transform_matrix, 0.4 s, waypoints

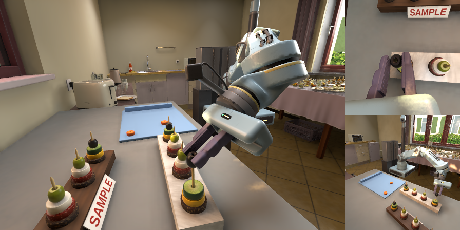R 688 -494 129, 10 -78 -61, -99 -13 0, 20. Camera 903 -577 269, -92 22 -32, 24 97 -4
matrix: 0.078 -0.991 0.104 0.688 -0.607 -0.130 -0.784 -0.494 0.791 -0.002 -0.612 0.129; gripper: 0.020

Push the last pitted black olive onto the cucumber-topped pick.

matrix: 0.079 -0.991 0.104 0.687 -0.607 -0.130 -0.784 -0.493 0.791 -0.002 -0.612 0.092; gripper: 0.017
